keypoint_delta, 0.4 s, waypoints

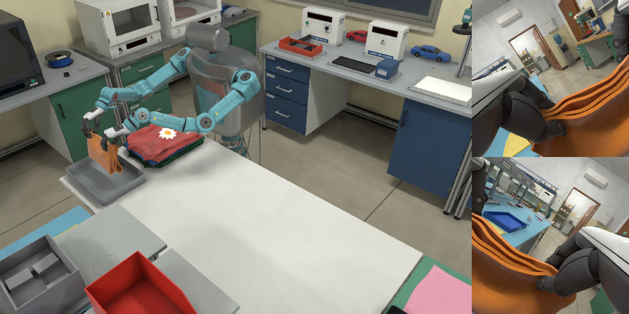R -730 1002 1540, -12 88 -47, -60 -44 -67, 4, tips 14 35 126, 20 54 125, 4 53 125. L -625 1001 1433, -47 88 -10, 69 43 59, 5, tips 16 -31 126, 21 -50 125, 9 -52 126. Base. Camera 1204, -3 60 80, 100 4 0

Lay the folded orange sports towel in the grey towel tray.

R501499501497499496502502502t506538481i499477489m501488494 L500499501497498496504502502t504461483i497522489m496514493 B517512500
